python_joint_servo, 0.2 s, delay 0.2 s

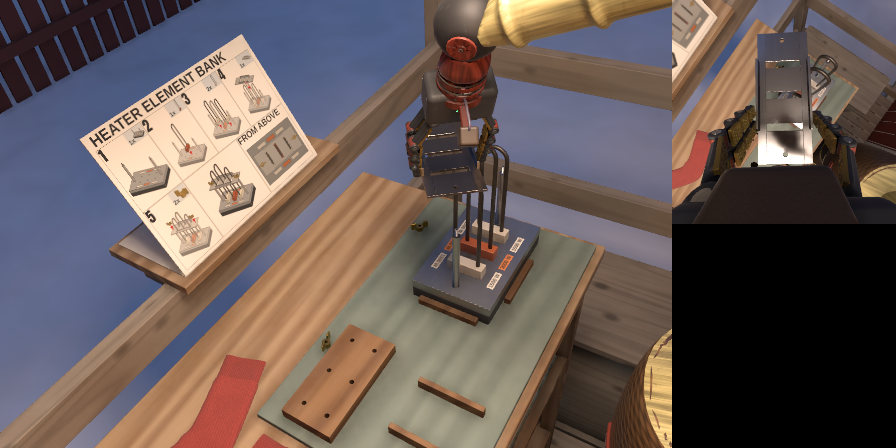R joints 9 -16 32 97 -21 57 66, 509 -159 367, 16 -33 -93, -91 -42 -1, 89. Torso joints 252. Camera 321 606 936, 35 -67 -66, -92 -37 -12
arm.servo_j([0.159, -0.287, 0.555, 1.686, -0.363, 0.990, 1.151])
arm.gripper.move(0.089)
torso.move(0.252)

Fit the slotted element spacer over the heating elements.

arm.servo_j([0.202, -0.214, 0.554, 1.615, -0.433, 1.113, 1.510])
arm.gripper.move(0.080)
